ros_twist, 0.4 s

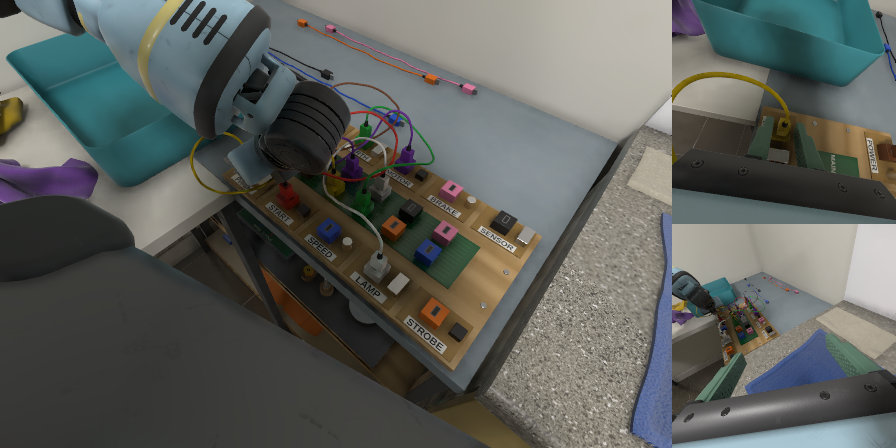R 414 -354 1100, 59 70 -40, 77 -64 1, 110. L 454 329 913, 21 70 -68, 96 -27 2, 29. Base. Head 28 55. Camera 190 33 1264, 51 27 -82, 47 -88 0

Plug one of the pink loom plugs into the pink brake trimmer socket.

right_twist: {linear: {x: 0.000, y: 0.000, z: 0.000}, angular: {x: 0.00, y: 0.00, z: 0.00}}
right_gripper: {position: 0.110}
left_twist: {linear: {x: 0.024, y: 0.006, z: 0.107}, angular: {x: -1.00, y: 0.29, z: 0.02}}
left_gripper: {position: 0.029}
cmd_vel: {linear: {x: 0.000, y: 0.000}, angular: {z: 0.000}}
head: {pan: 0.00, tilt: 0.00}
